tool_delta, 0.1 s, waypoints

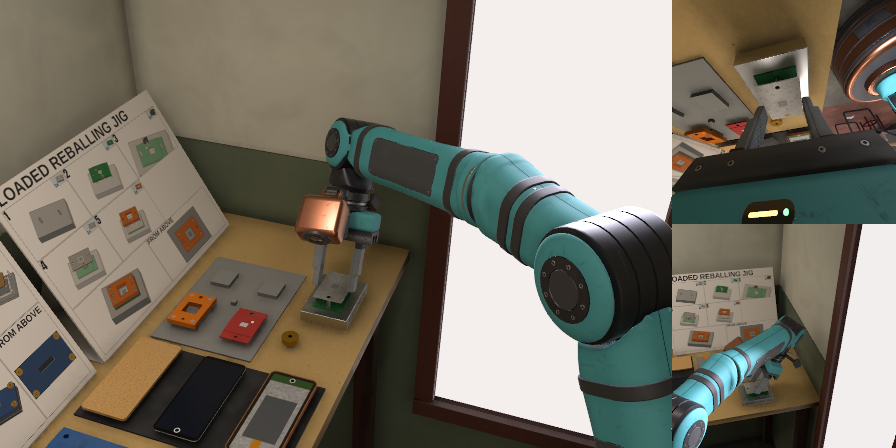R 2 744 1004, -15 89 -43, 94 0 -33, 49. Camera 800, 0 53 85, 100 -1 0

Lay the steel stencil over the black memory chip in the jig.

R506500511501500500497
